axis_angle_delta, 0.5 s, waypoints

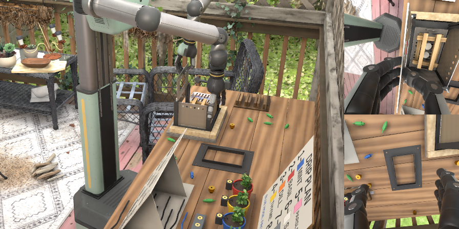R 645 -123 251, -1 1 -100, -21 98 1, 126, tips 0 -74 145, 23 73 147, 0 73 147, -23 73 146. L 365 92 283, -17 -4 -99, 94 28 -17, 0, tips 0 8 144, 23 -5 146, 0 -6 146, -23 -6 146. Base. Camera 1361 -1646 1113, -46 75 -47, 85 53 2

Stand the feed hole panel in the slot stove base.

right position: 0.0 0.0 0.0; thumb: 0.0 0.0 0.0; index: 0.0 -0.1 0.0; middle: 0.0 0.0 0.0; ring: 0.0 -0.1 0.0
left position: 0.1 0.0 -7.2; rotation: 0.87 0.50 0.03 0.5; thumb: 0.0 -2.7 -1.7; index: 0.0 1.6 -0.8; middle: 0.0 1.3 -0.6; ring: 0.0 1.6 -0.8
base: 0.0 0.0 0.0
